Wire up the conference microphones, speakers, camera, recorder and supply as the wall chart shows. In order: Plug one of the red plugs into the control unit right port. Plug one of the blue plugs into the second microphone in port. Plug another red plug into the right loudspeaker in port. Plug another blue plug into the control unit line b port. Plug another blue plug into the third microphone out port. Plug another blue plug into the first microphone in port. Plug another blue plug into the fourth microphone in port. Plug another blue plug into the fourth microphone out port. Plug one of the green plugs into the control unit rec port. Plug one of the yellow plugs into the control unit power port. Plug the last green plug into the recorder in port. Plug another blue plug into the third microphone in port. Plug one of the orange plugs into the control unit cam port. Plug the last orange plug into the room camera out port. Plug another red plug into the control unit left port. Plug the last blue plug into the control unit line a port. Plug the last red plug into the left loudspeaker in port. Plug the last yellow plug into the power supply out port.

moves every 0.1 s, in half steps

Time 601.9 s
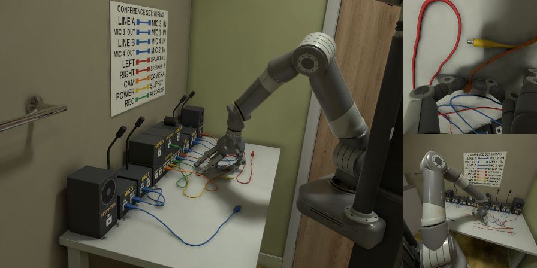C518 R533649578492597521403497475010t500481657i530622659m500514659r470620661e579520498

Rt500506498i500489509m500490496r500492506
Ri500489509r500492506
R504504501i500490508r500492506
R504504501t500507497i500489508m500490495r500492505
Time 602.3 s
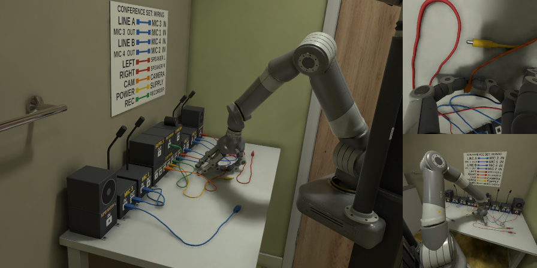C518 R533649578491597520403496476009t500482657i530621661m500514660r470611667e580520498

Rr500492505
Rt500507497m500490495r500492505
Ri500492506r500492505
Rr500492504
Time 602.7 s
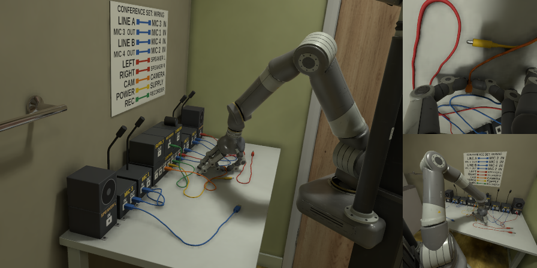C518 R533649578491597520403496476009t500482658i530620661m500514660r470603673e580520498

hold
R502502500
R504496501m500489494r500494503
R504492501
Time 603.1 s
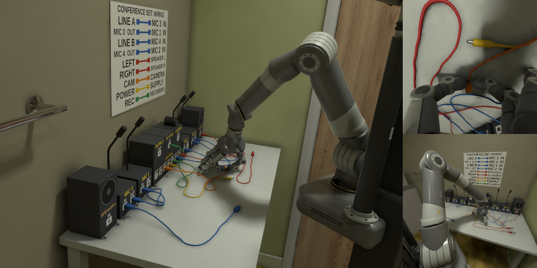C518 R533648578492597521403497476009t500482658i530617663m500514660r470598675e580519498

R502484500500496498500i500492506
R500476502499490504500i500492506
R500470502498482512500t500506497i500492505m500490495r500499500e547470523
R502466500495478518500i500492505m500491496r500499500
